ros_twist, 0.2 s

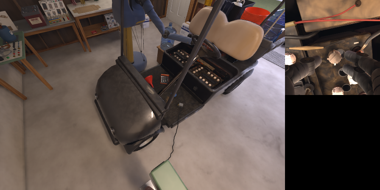R 636 -949 565, -1 0 -100, -23 -97 0, 45, tips 0 -34 176, 15 34 178, -15 33 178. Base. Camera -935 -1977 1822, 29 51 -81, 87 -50 0

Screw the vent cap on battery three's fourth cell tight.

twist: {linear: {x: 0.001, y: -0.006, z: 0.000}, angular: {x: 0.00, y: -0.01, z: 0.03}}
gripper: {position: 0.046}
thumb: {thumb_x: 0.000, thumb_y: 0.000, thumb_z: 0.000}
index: {index_x: 0.000, index_y: 0.000, index_z: 0.000}
middle: {middle_x: 0.000, middle_y: 0.000, middle_z: 0.000}
cmd_vel: {linear: {x: 0.000, y: 0.000}, angular: {z: 0.00}}
